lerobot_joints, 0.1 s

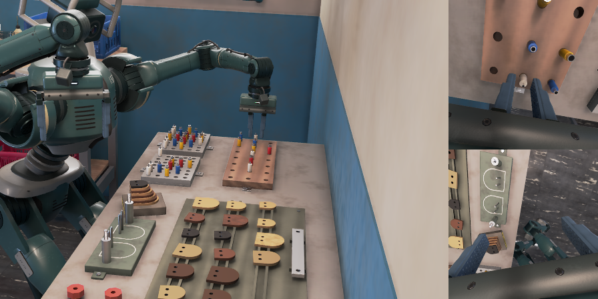R joints 151 60 -122 86 -63 114 -112, 397 -398 247, 0 0 -100, -71 -71 0, 110. L joints 118 68 -111 100 101 -93 -37, 437 374 48, -1 0 -100, -92 -38 1, 24. Torso joints 257. Base. Camera 1211 -1290 640, -44 83 -33, 88 48 4
{"right_j1.pos": 150.8, "right_j2.pos": 60.0, "right_j3.pos": -122.2, "right_j4.pos": 86.2, "right_j5.pos": -63.5, "right_j6.pos": 114.1, "right_j7.pos": -111.7, "right_grip.pos": 100, "left_j1.pos": 117.6, "left_j2.pos": 68.2, "left_j3.pos": -111.0, "left_j4.pos": 100.4, "left_j5.pos": 100.8, "left_j6.pos": -93.3, "left_j7.pos": -36.9, "left_grip.pos": 22, "t1.pos": 256.8, "forward.pos": 0.0, "left.pos": 0.0, "turn_left.pos": 0.0}

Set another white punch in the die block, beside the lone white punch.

{"right_j1.pos": 150.8, "right_j2.pos": 60.0, "right_j3.pos": -122.2, "right_j4.pos": 86.2, "right_j5.pos": -63.5, "right_j6.pos": 114.1, "right_j7.pos": -111.7, "right_grip.pos": 100, "left_j1.pos": 117.2, "left_j2.pos": 68.3, "left_j3.pos": -111.0, "left_j4.pos": 100.7, "left_j5.pos": 100.6, "left_j6.pos": -92.9, "left_j7.pos": -36.7, "left_grip.pos": 22, "t1.pos": 256.9, "forward.pos": -0.2, "left.pos": 0.1, "turn_left.pos": 0.0}
